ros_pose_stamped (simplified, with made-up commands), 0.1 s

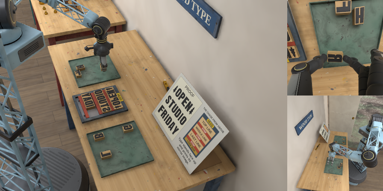R 574 -128 946, 3 2 -100, 72 70 4, 47, tips 0 -37 176, 30 112 168, 0 34 178, -30 111 168. Base. Camera -603 -1003 2139, 64 31 -71, 49 -87 5
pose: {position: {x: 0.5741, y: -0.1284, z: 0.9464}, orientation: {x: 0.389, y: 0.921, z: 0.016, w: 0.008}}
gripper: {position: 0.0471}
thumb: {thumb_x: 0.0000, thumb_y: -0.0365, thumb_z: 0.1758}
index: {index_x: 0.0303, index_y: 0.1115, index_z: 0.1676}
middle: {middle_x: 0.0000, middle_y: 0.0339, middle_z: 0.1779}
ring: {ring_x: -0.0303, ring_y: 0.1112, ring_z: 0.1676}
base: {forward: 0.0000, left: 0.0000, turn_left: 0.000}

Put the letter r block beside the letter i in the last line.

pose: {position: {x: 0.5219, y: -0.1518, z: 0.9473}, orientation: {x: 0.502, y: 0.865, z: 0.015, w: 0.006}}
gripper: {position: 0.0323}
thumb: {thumb_x: 0.0000, thumb_y: -0.0329, thumb_z: 0.1751}
index: {index_x: 0.0303, index_y: 0.1125, index_z: 0.1666}
middle: {middle_x: 0.0000, middle_y: 0.0298, middle_z: 0.1774}
ring: {ring_x: -0.0303, ring_y: 0.1109, ring_z: 0.1679}
